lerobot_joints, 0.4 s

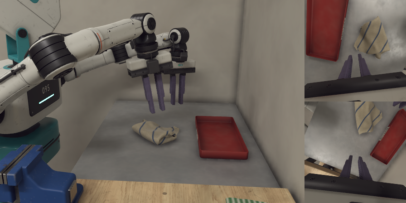R joints 123 6 -98 68 -64 91 -56, 507 17 185, 16 8 -98, 87 45 18, 22. L joints 106 41 -87 69 -83 107 -34, 544 310 118, -1 0 -100, -89 -45 1, 22. Torso joints 253. Base. Camera 647 -927 505, -15 94 -30, 99 16 0
{"right_j1.pos": 122.8, "right_j2.pos": 6.2, "right_j3.pos": -97.7, "right_j4.pos": 67.7, "right_j5.pos": -64.0, "right_j6.pos": 90.6, "right_j7.pos": -56.0, "right_grip.pos": 17, "left_j1.pos": 106.4, "left_j2.pos": 41.4, "left_j3.pos": -87.4, "left_j4.pos": 69.0, "left_j5.pos": -82.8, "left_j6.pos": 107.2, "left_j7.pos": -34.0, "left_grip.pos": 17, "t1.pos": 253.0, "forward.pos": 0.0, "left.pos": 0.0, "turn_left.pos": 0.0}

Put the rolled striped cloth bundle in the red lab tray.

{"right_j1.pos": 122.9, "right_j2.pos": 6.1, "right_j3.pos": -97.7, "right_j4.pos": 67.6, "right_j5.pos": -64.0, "right_j6.pos": 90.6, "right_j7.pos": -56.0, "right_grip.pos": 17, "left_j1.pos": 106.4, "left_j2.pos": 41.6, "left_j3.pos": -87.4, "left_j4.pos": 69.3, "left_j5.pos": -82.8, "left_j6.pos": 107.1, "left_j7.pos": -34.0, "left_grip.pos": 17, "t1.pos": 253.0, "forward.pos": 0.0, "left.pos": 0.0, "turn_left.pos": -10.2}
